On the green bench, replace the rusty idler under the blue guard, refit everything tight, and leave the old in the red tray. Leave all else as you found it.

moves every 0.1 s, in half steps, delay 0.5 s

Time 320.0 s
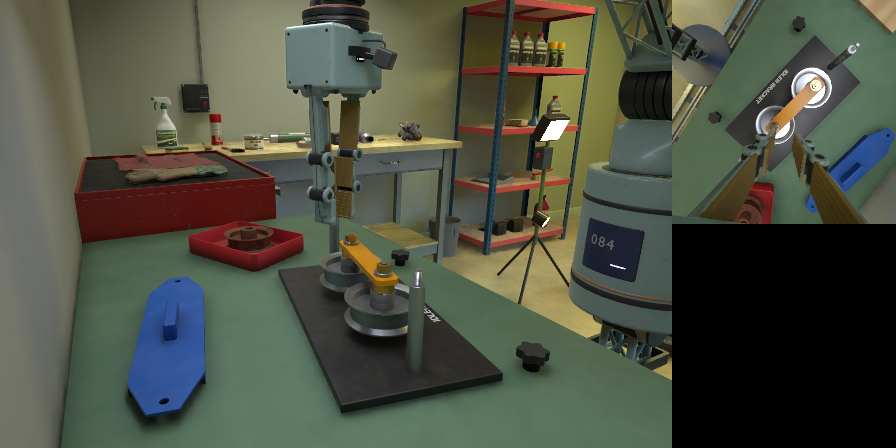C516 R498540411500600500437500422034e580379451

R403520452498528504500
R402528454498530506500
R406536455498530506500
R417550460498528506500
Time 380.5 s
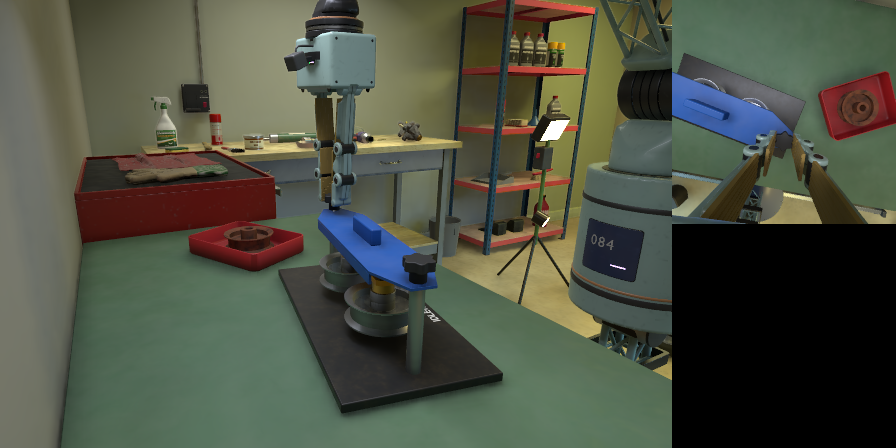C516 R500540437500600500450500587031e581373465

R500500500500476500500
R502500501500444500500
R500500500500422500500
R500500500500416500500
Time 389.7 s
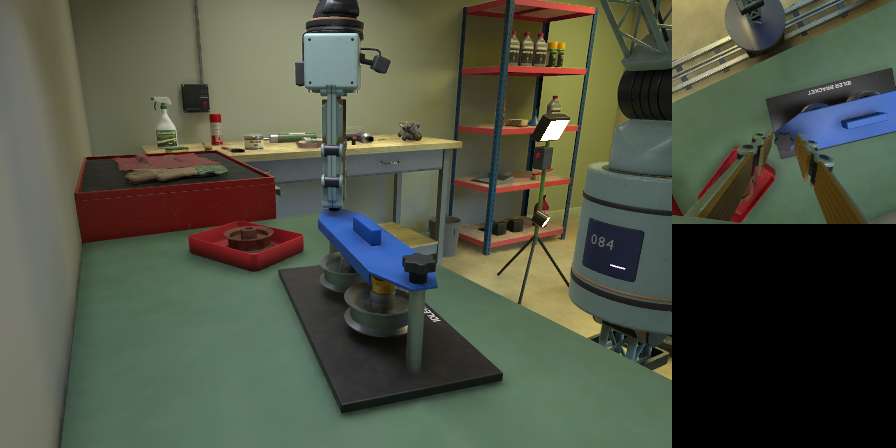C516 R500540437500600500498500400044e580373465

R500500500500416500500
R500500500502416501500
R500500500502416501500
R500500500500416500500
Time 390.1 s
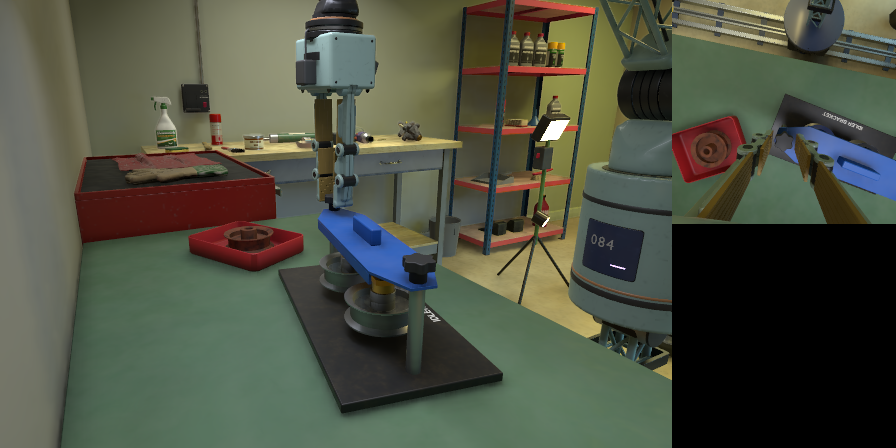C516 R500540437500600500556500417044e580373465

R500500500500416500500
R500502500500416500500
R501500498500414500500
R500500500500416500500
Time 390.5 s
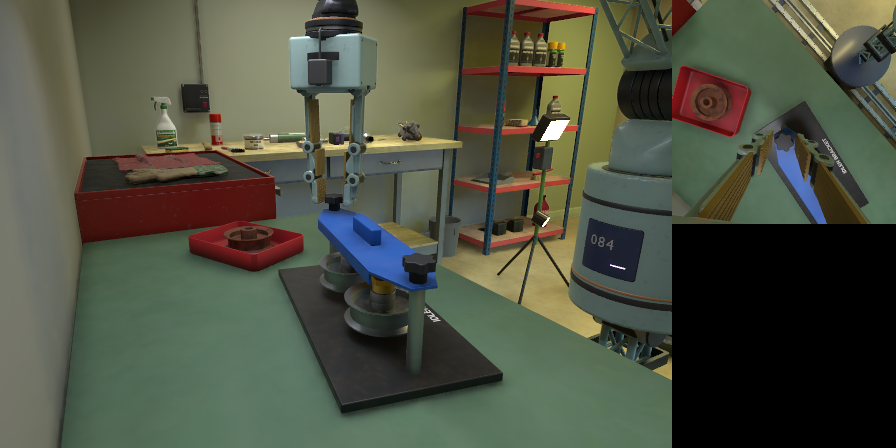C516 R500540437500600500591500459044e580374465

R500500500500416500500
R500500500500416500500
R500500500500418500500
R500500500500446500500
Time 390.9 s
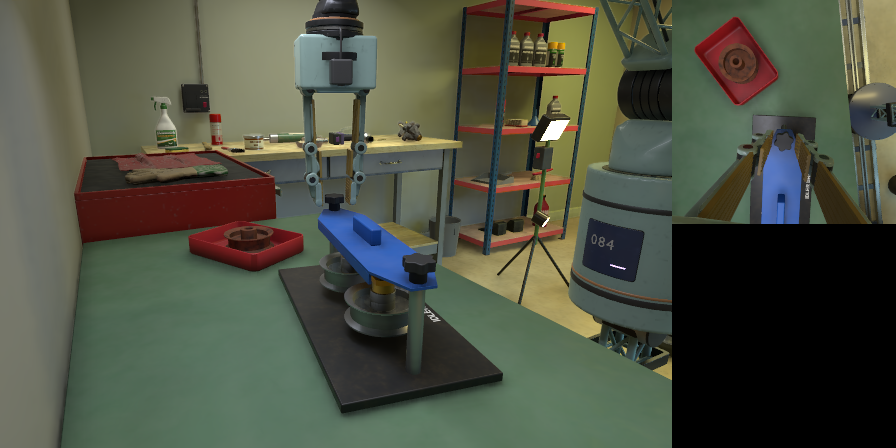C516 R500540437500600500596500526044e580374465

R500500500500478500500
hold
hold
R500500500500502500460
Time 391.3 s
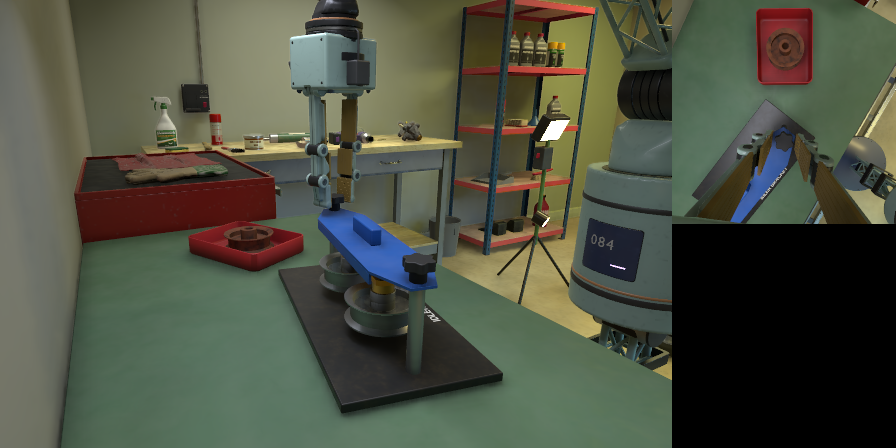C516 R500540437500600500563500577044e580374465

R500500500500502500460
R500500500500500500460
R500500500500500500490
R500500500500500500490
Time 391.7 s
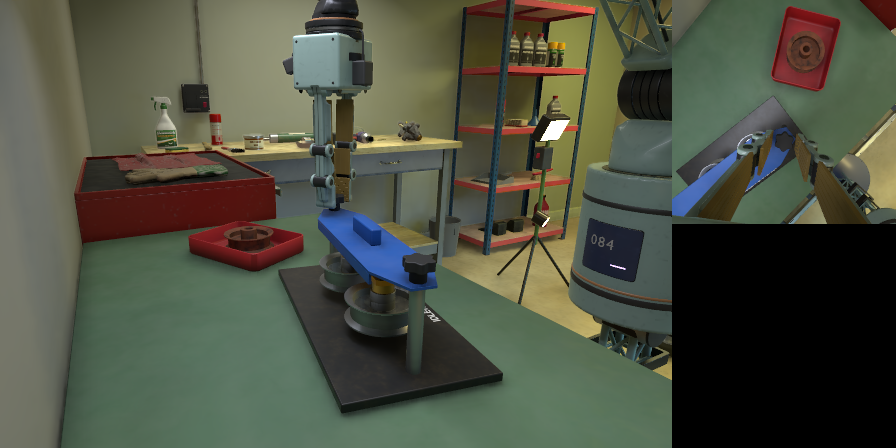C516 R500540437500600500549500587044e580374465

R500500500500500500490
R500500500500504500500
R500500500500530500500
R500500500500564500500
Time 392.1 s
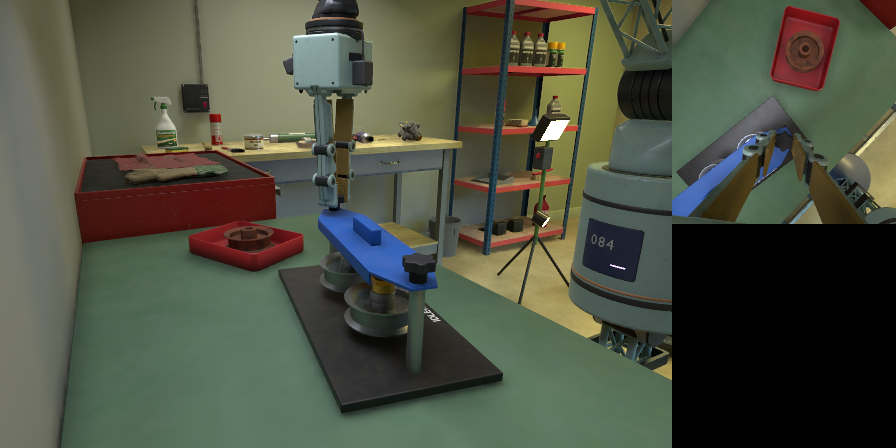C516 R500540437500600500549500587031e580374465

R500500500500582500500
R500500500500584500500
R500500500500584500500
R500500500500586500500
